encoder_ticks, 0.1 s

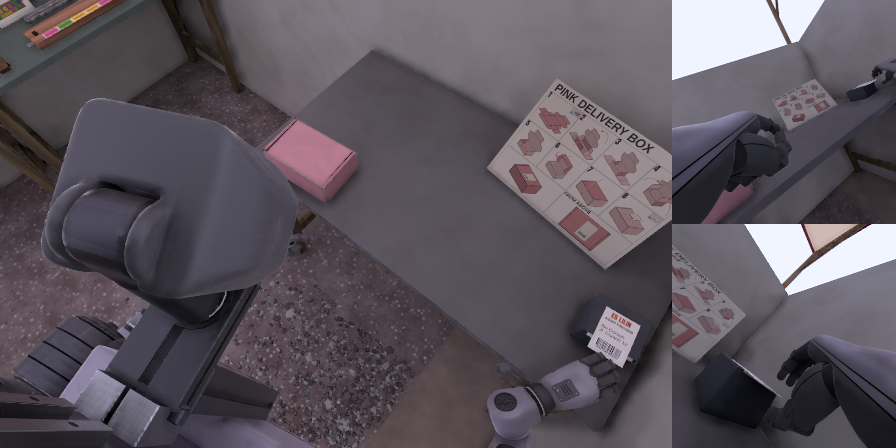R joints -14 29 78 -94 -47 130, 455 -542 882, 61 -60 -53, 40 -34 85, 37, tips 15 21 124, 23 73 125, 5 73 125, -13 74 122, -34 74 109. L joints -15 27 104 -92 41 122, 420 176 913, 31 -47 -83, -71 47 -53, 0, tips 33 -78 95, 26 -110 121, 5 -40 64, -11 -37 59, -27 -36 55. Torso joints 482. Base. Camera 132 -142 1810, 40 25 -88, 43 -90 -6
1884,2375,2934,978,1515,3527,37,15,21,124,23,73,125,5,73,125,-13,74,122,-34,74,109,1879,2354,3231,1001,2517,3437,0,33,-78,95,26,-110,121,5,-40,64,-11,-37,59,-27,-36,55,482,0,0,2048

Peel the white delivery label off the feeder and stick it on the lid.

1919,2377,2893,964,1531,3544,38,15,20,124,23,73,125,5,74,125,-14,73,122,-34,74,109,1879,2354,3231,1001,2517,3438,0,34,-78,95,27,-111,121,5,-40,64,-11,-37,59,-27,-36,55,482,0,0,2048
